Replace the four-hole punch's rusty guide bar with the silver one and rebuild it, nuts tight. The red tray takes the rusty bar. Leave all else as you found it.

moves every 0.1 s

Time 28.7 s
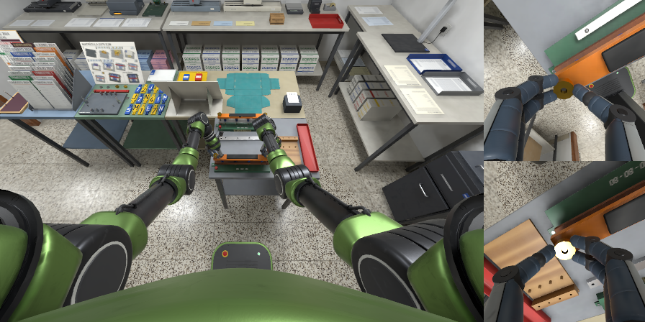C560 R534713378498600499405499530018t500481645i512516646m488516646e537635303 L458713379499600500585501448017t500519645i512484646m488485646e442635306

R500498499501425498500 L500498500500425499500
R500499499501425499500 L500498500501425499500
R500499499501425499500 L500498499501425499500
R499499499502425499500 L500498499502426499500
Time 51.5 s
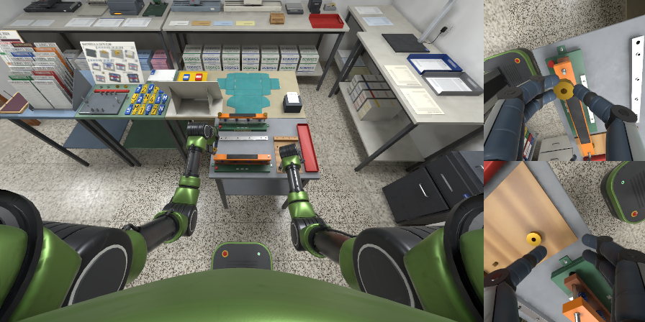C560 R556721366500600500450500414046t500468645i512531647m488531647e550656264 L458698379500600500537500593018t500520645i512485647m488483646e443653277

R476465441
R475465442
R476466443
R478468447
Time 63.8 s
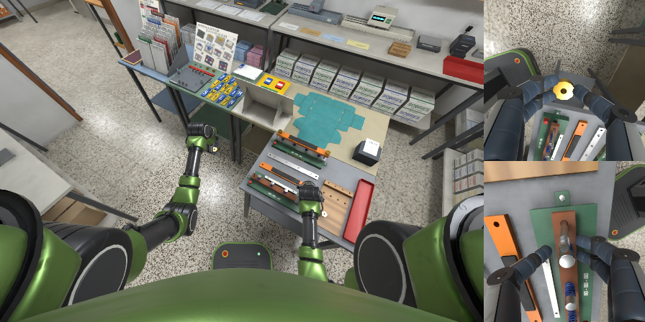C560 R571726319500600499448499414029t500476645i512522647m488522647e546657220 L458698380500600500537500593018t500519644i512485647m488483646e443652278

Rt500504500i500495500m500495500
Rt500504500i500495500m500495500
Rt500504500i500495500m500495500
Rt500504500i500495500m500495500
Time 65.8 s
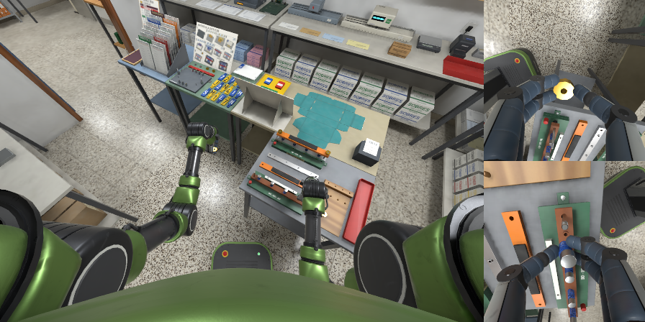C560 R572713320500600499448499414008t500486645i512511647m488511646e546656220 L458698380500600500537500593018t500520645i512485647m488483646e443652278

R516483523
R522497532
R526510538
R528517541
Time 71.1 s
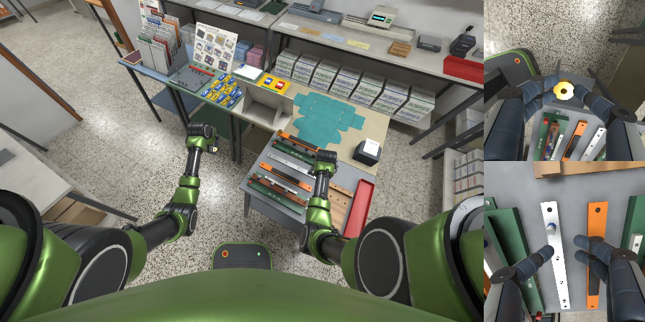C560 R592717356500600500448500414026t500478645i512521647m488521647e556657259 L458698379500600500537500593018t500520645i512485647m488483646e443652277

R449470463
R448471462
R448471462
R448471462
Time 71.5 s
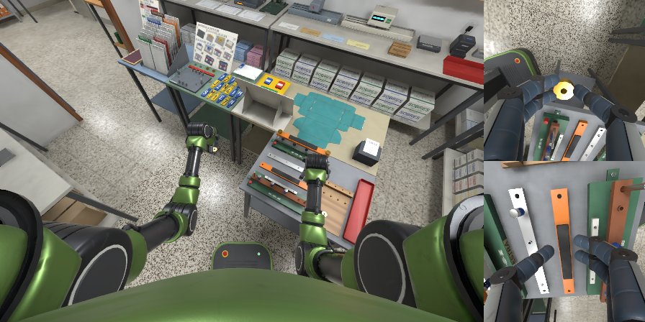C560 R576708345500600500448500414026t500478645i512521647m488521647e551659245 L458698379500600500537500593018t500520645i512485647m488483646e443652278

R449472463
R451474464
R457486468
R466505475
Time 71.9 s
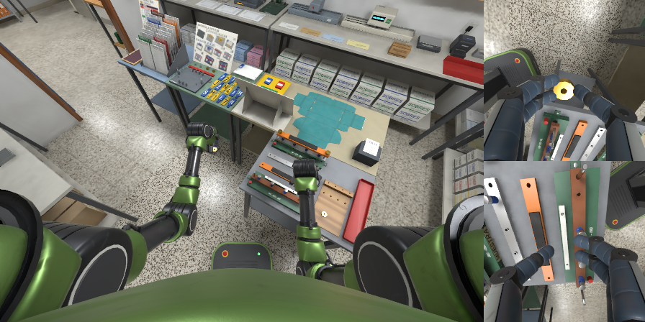C560 R562700335501600500448500414026t500478645i512521647m488521647e550659233 L458698380500600500537500593018t500520645i512485647m488483646e443652278

R477527483
R487545491
R495554495
R498555497
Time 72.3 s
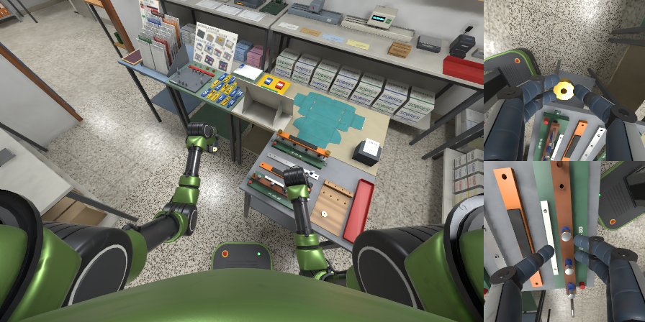C560 R554711330500600499448499415026t500478645i512521647m488521647e551658229 L458698380500600500537500593018t500520645i512485647m488483646e443652278

R500548498
R500537498
R500524499
hold
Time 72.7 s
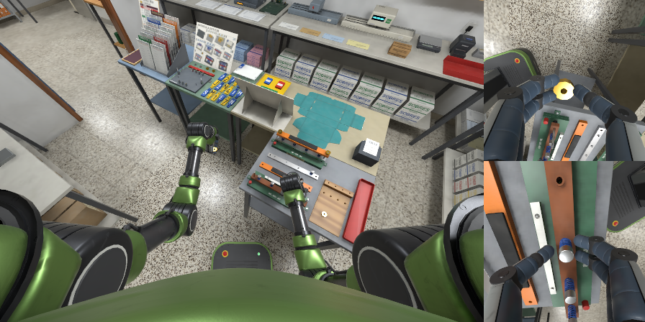C560 R554724329500600499448499414026t500478645i512521647m488521647e551658229 L458698380500600500537500593018t500520645i512485647m488483646e443652278

hold
hold
R500500499
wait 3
Rt500504500i500495500m500495500
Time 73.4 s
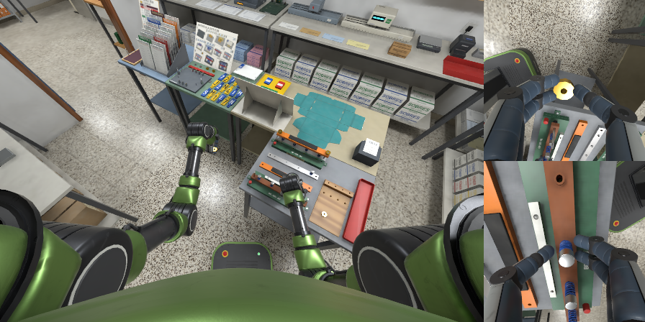C560 R554726330500600499448499414026t500478645i512521647m488521647e551658229 L458698380500600500537500593018t500520645i512485647m488483646e443652278

hold
Rt500504500i500495500m500495500
Rt500504500i500495500m500494500
Rt500504500i500495500m500495500
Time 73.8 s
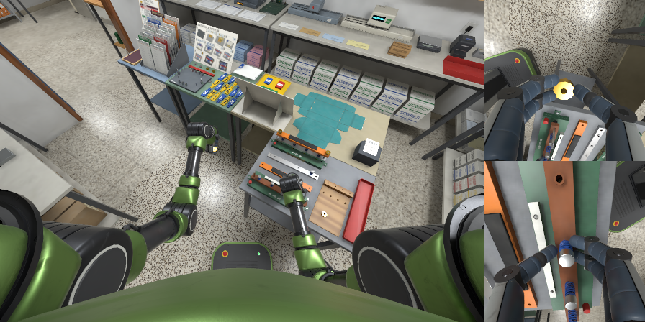C560 R554726330500600499448499414015t500483645i512515647m488515647e551658229 L458698380500600500537500593018t500520645i512485647m488483646e443652278

Rt500504500i500495500m500495500
Rt500504501i500494500m500494500
Rt500499501i500499500m500494500
Rt500502499i500497499m500498499
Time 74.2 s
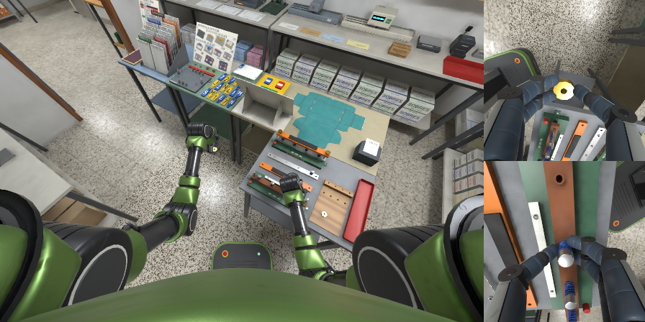C560 R554726330500600499448499414010t500484646i512512647m488511648e551658229 L458698380500600500537500593018t500520645i512485647m488483646e443652278

Rt500506497i500495498m500496498
R501500499t500509496i500494497m500496497
Rt500506497i500495498m500497498
R500495499t500507498i500494498m500495498
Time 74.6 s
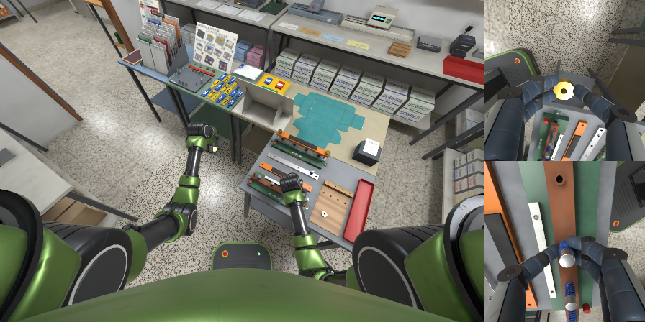C560 R554726329500600499448499414008t500486645i512512647m488511647e551658229 L458698380500600500537500593018t500520645i512485647m488483646e443652278

R500486499
R500476500
R501468501
R506469508i500493497m500494498
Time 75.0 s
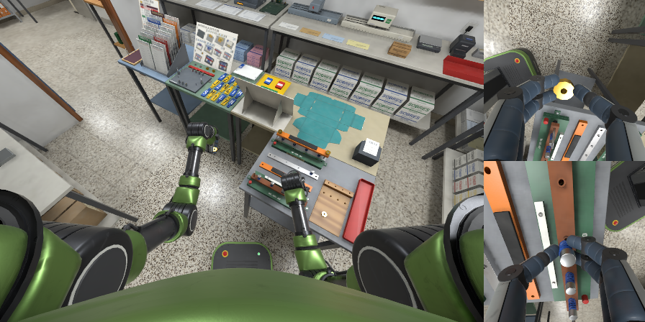C560 R555718330500600499448499414008t500486645i512512647m488511647e551658229 L458698380500600500537500593018t500520645i512485647m488483646e443652278

R513476518t500507497
R521488531
R527500541
R531509547
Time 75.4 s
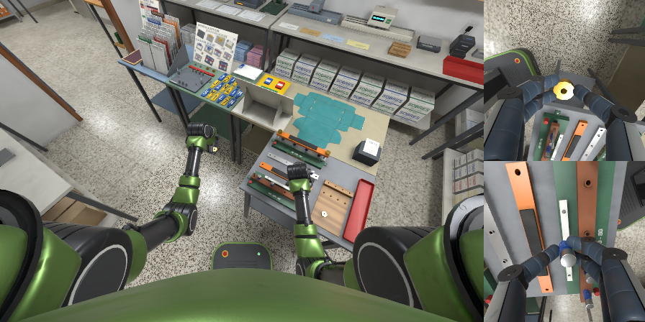C560 R561715340500600499448499414008t500486645i512511647m488511647e550659237 L458698380500600500537500593018t500520645i512485647m488483646e443652278

R533513549t500508497i500492497
R534515549m500493497
R534515549
R533514548
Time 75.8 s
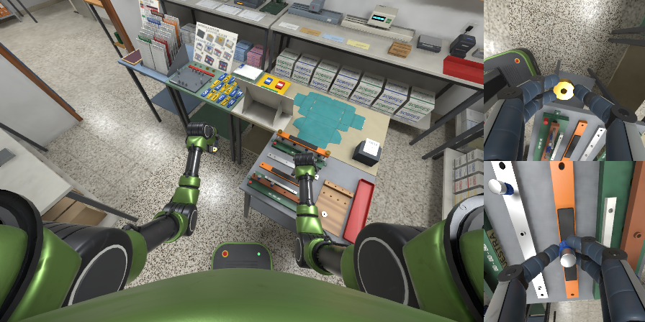C560 R572720356500600499448499414008t500486645i512511647m488510646e552658254 L458698379500600500537500593018t500520645i512485647m488483646e443652277

R532514547
R528512542
R524510534
R516506523
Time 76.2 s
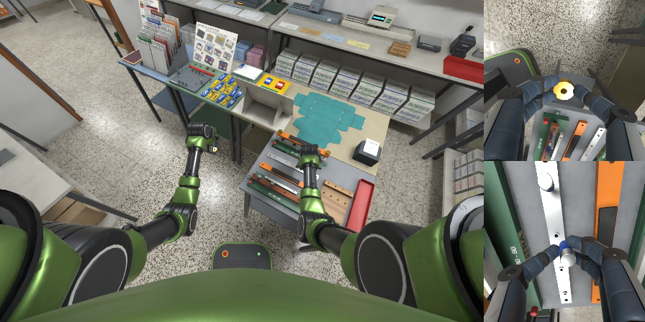C560 R581725369500600498448498414008t500486645i512511647m488510646e556655270 L458698379500600500537500593018t500520645i512485647m488483646e443652277

R509502512
R503500504
hold
hold
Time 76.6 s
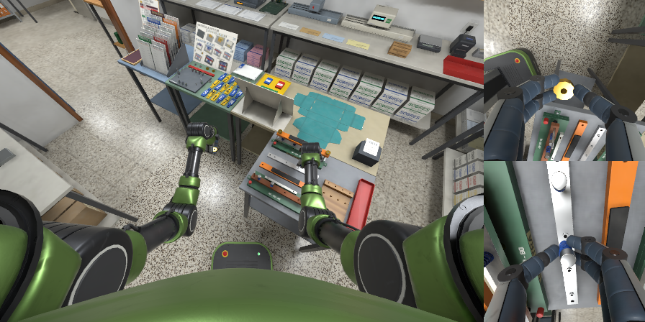C560 R583725372500600499448499414008t500486645i512511647m488510646e557653274 L458698379500600500537500593018t500520645i512485647m488483646e443653277

hold
hold
R499506499
R499512499
R499516499
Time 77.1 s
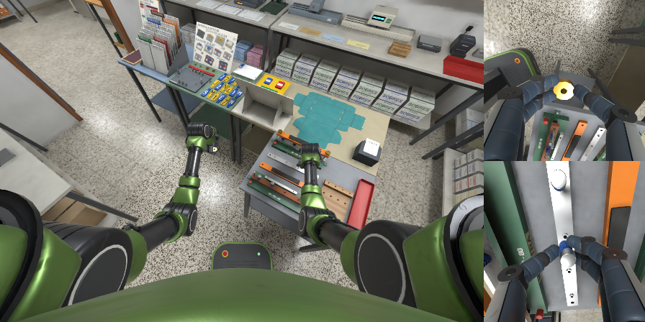C560 R582727372500600499448499414008t500486645i512511647m488510646e557653274 L458698379500600500537500593018t500520645i512485647m488483646e443652277

R500514499
R500512499
R500510499
R500508499
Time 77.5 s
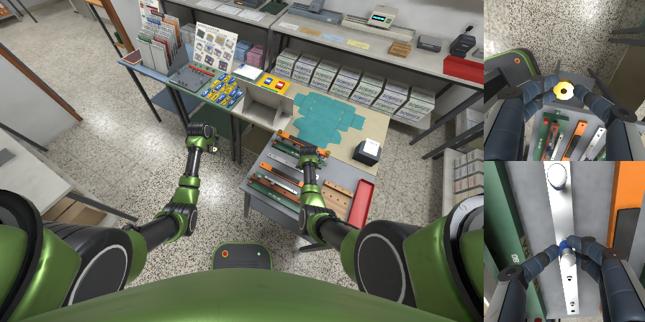C560 R583731372500600499448499414008t500486645i512511647m488510646e557653275 L458698379500600500537500593018t500520645i512485647m488483646e443653277

R499508499
R499507499
R499507499
R500505498
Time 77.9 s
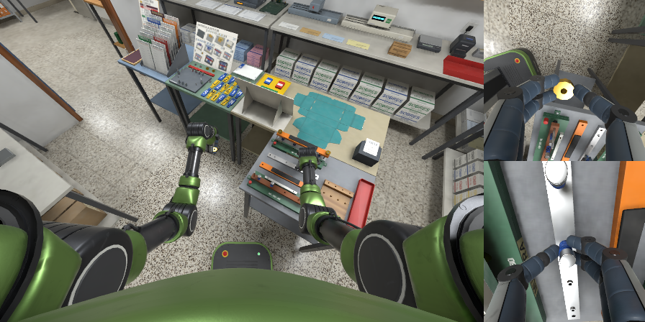C560 R582734372500600499448499414007t500486645i512511647m488510646e557652276 L458698379500600500537500593018t500520645i512485647m488483646e443652277

R500503498
hold
Rm500495498
hold
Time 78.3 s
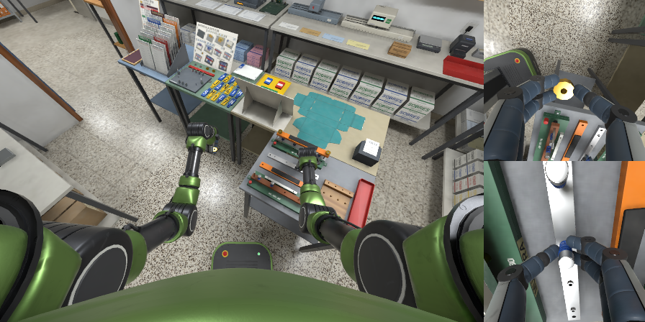C560 R583735372500600499448499414007t500486645i512511646m488510646e557652277 L458698379500600500537500593018t500520645i512485647m488483646e443652278

hold
R501502498
R501501499
hold
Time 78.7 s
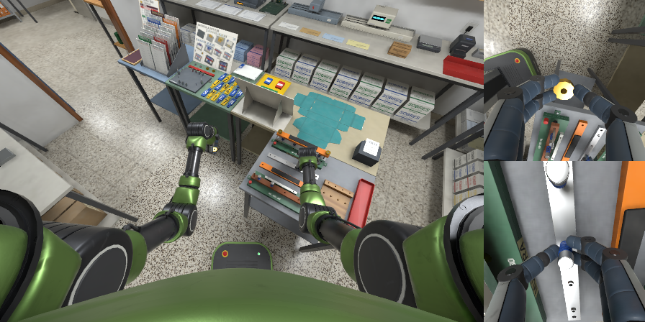C560 R583735372500600499448499414007t500486645i512511646m488510646e558652277 L458698379500600500537500593018t500520645i512485647m488483646e443652278

R499501500
R498501499
R497501498
R497501496
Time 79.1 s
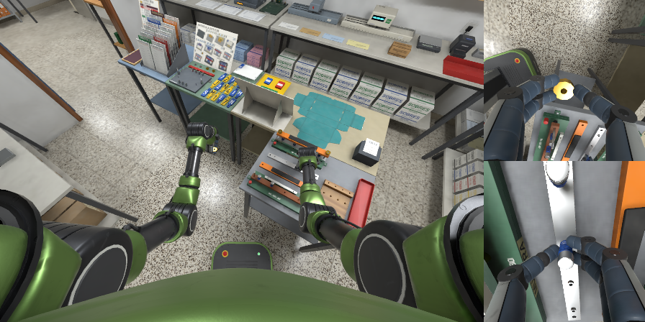C560 R582735373500600499448499414008t500486645i512511646m488510646e557652277 L458698379500600500537500593018t500520645i512485647m488483646e443652278

R498501495
R500501494
R502501494
R504501496
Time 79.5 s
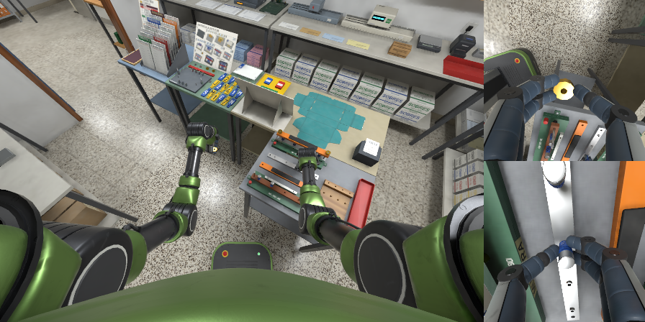C560 R582735371500600499448499414008t500486645i512511647m488510646e557653275 L458698379500600500537500593018t500520645i512485647m488483646e443652277

R504500499
R503499502
R501499503
R499498503
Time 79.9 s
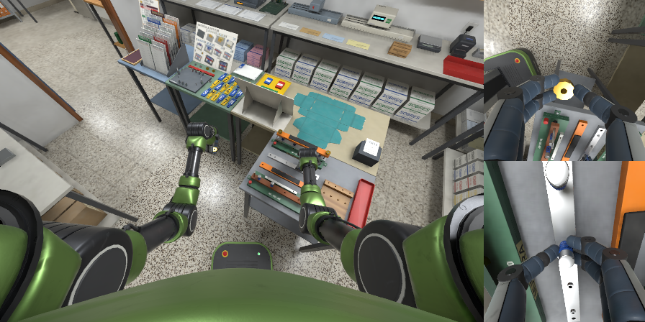C560 R583735372500600499448499414008t500486645i512511647m488511646e558652276 L458698379500600500537500593018t500520645i512485647m488483646e443652277

R497499501
hold
R498500498
hold
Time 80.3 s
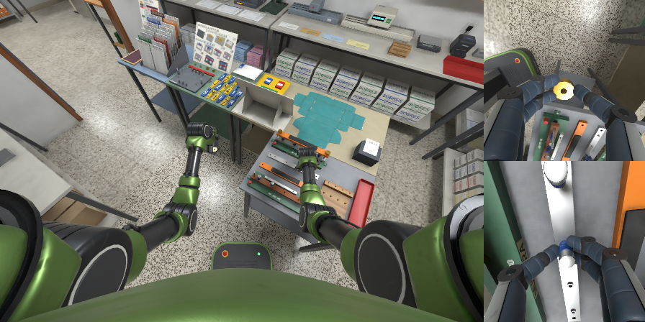C560 R583735372500600499448499414008t500486645i512511647m488511646e557652277 L458698379500600500537500593018t500520645i512485647m488483646e443652277

hold
hold
R499498498t500506498i500494498m500496499
Rt500502499i500498499m500499499
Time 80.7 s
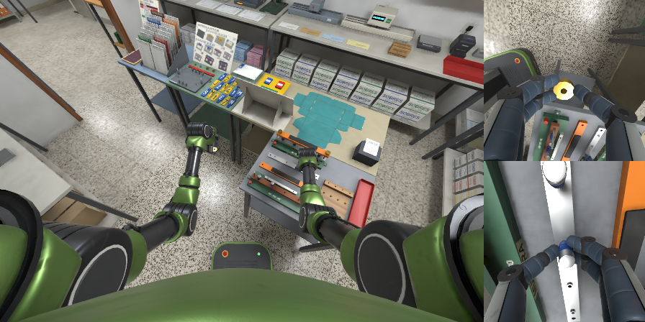C560 R583735372500600499448499414008t500486645i512511647m488511646e557652276 L458698379500600500537500593018t500520645i512485647m488483646e443652277

R499497498t500499500i500501500m500501500
R499495498t500498500i500502500m500502500
R499486499t500497500i500503500m500503500
R499476498t500496500i500504500m500505500
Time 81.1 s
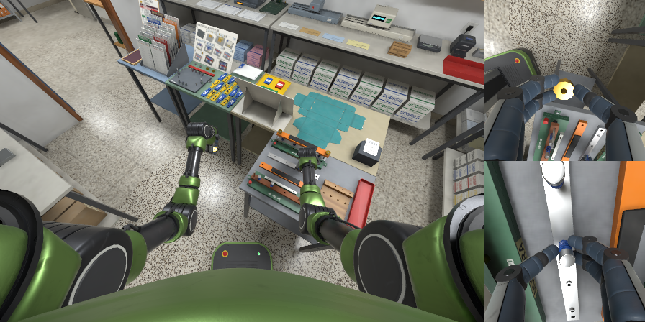C560 R582734372500600499448499414012t500484645i512514647m488513647e557653275 L458698379500600500537500593018t500520645i512485647m488483646e443652277

R495463496t500493500i500508500m500508500
R487454490t500495500
R474455481t500497500
R461461471
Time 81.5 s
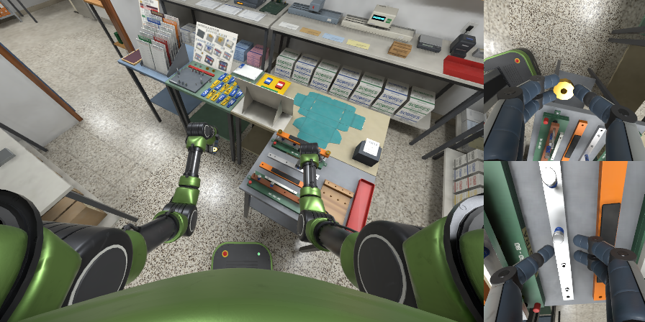C560 R579721369500600500448500414025t500478645i512521647m488520647e555655269 L458698379500600500537500593018t500520645i512485647m488483646e443653277

R451468464
R446472460
R445473459
R444474459
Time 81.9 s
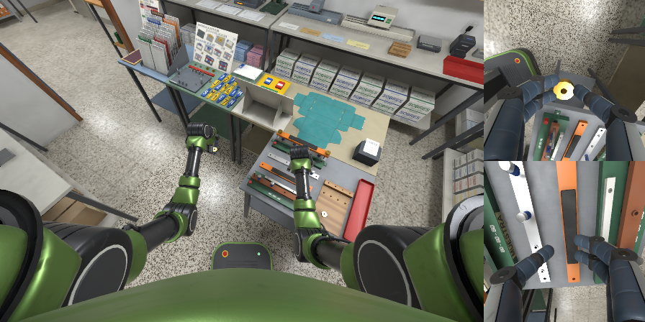C560 R563711358500600500448500414026t500478645i512521647m488521647e551658256 L458698379500600500537500593018t500520645i512485647m488483646e443652277

R444474460
R445476460
R449483463
R456495468
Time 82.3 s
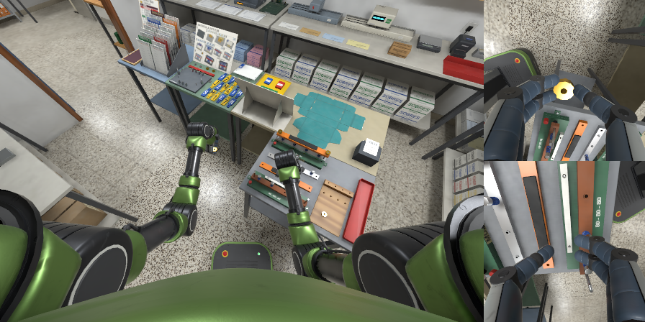C560 R545704346500600500448500414026t500478645i512521647m488521647e550659246 L458698379500600500537500593018t500520645i512485647m488483646e443652278

R469517477
R482537486
R493551493
R498554497
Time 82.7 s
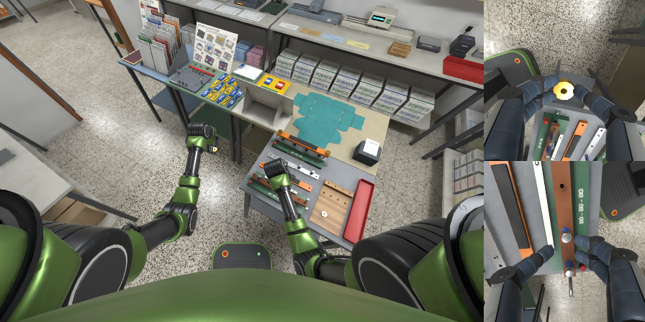C560 R537712340500600499448499415026t500478645i512521647m488521647e551659242 L458698380500600500537500593018t500520645i512485647m488483646e444652278

R500545499
R500533499
R500519499
hold
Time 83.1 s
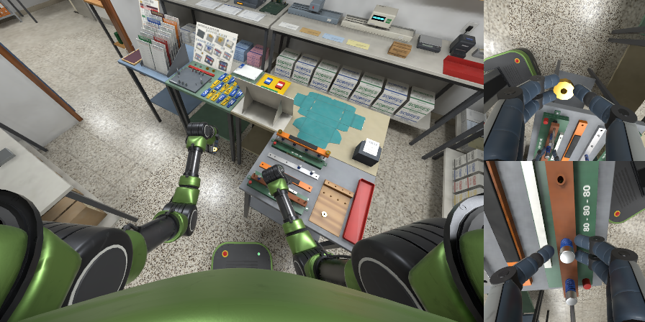C560 R537725340500600499448499414026t500478645i512521647m488521647e550659242 L458698379500600500537500593018t500520645i512485647m488483646e443652277

hold
hold
hold
Rt500504500i500495499m500496500
Ri500494499m500495500
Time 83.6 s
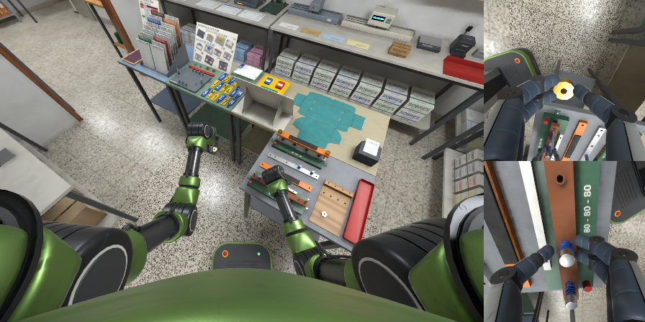C560 R537726340500600499448499414025t500478645i512521647m488520647e550659242 L458698380500600500537500593018t500520645i512485647m488483646e443652278

Rt500505500m500495500
Rt500505500i500495500m500495500
Rt500505500i500496500m500495500
Rt500505500i500496500m500495500
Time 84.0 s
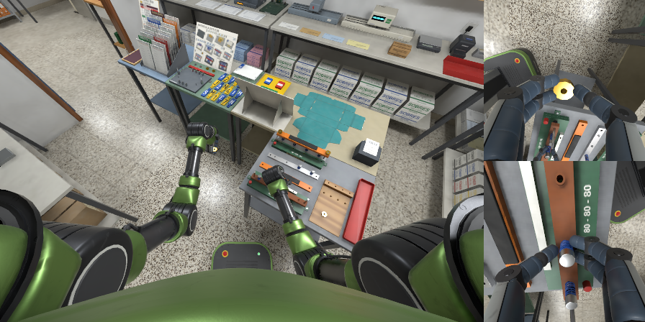C560 R537726340500600499448499414013t500484645i512515646m488514647e550659242 L458698380500600500537500593018t500520645i512485647m488483646e443652278

Rt500505500i500495500m500495500
Rt500501500i500499500m500499500
Rt500503499i500498499m500497499
Rt500506497i500495498m500495498
R500498499t500509496i500494497m500493497
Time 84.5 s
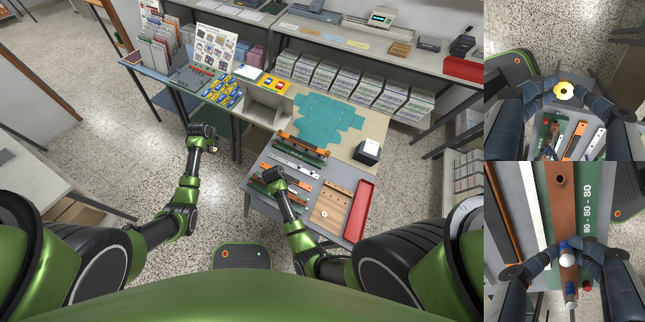C560 R537726340500600499448499414009t500486646i512513647m488512647e550659242 L458698380500600500537500593018t500520645i512485647m488483646e443652278

R500491499t500508496
R500482499t500508497i500493497m500492497
R501473500m500493497
R503468503
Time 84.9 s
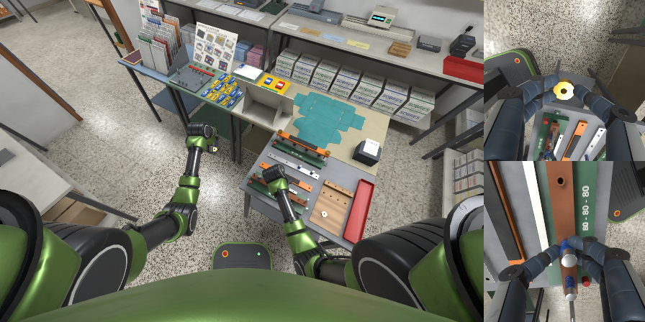C560 R537721340500600499448499414008t500488645i512513646m488511647e551659242 L458698379500600500537500593018t500520645i512485647m488483646e443652278

R510472513
R517480525t500506498i500493498m500494498
R525494536t500505499i500494499m500496499
R529505544
